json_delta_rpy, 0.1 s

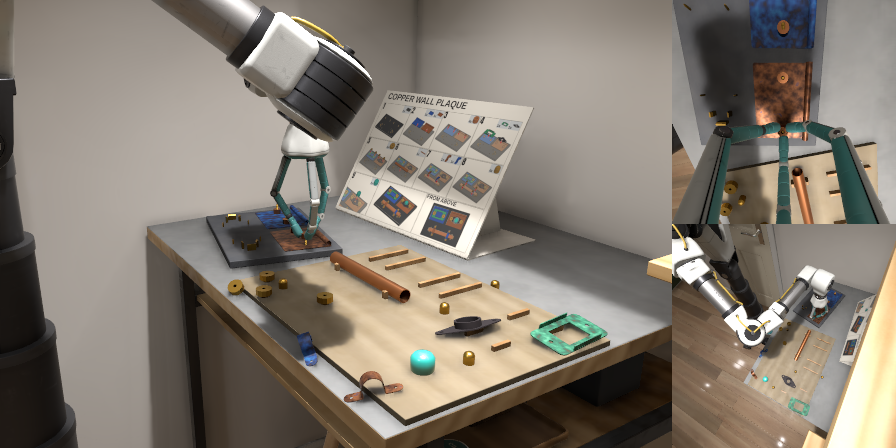R 514 -108 42, 0 0 -100, 53 -85 0, 10, tips 0 -13 199, 9 5 199, -10 5 199. Base. Camera -274 -927 406, 69 66 -29, 69 -73 -1

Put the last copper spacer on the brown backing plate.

{"arm": {"position": {"x": 0.5, "y": -0.7, "z": -2.6}, "grip": 0.00, "thumb": {"thumb_x": 0.0, "thumb_y": -2.6, "thumb_z": 0.5}, "index": {"index_x": 2.1, "index_y": 1.9, "index_z": 1.0}, "middle": {"middle_x": -2.1, "middle_y": 2.9, "middle_z": 1.0}}}
